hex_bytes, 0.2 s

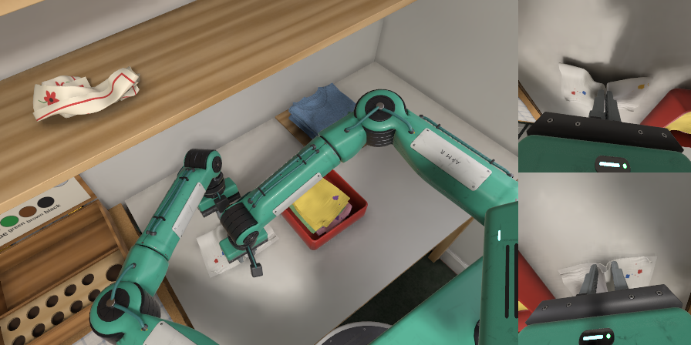R -94 901 374, -4 100 7, -86 0 -52, 26. L -147 883 464, 16 95 -28, 85 1 53, 4. Base. Camera 938, -5 81 58, 100 7 0

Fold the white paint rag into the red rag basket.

8008057FB7EA80F802D5A800800800800800800FFF800800800
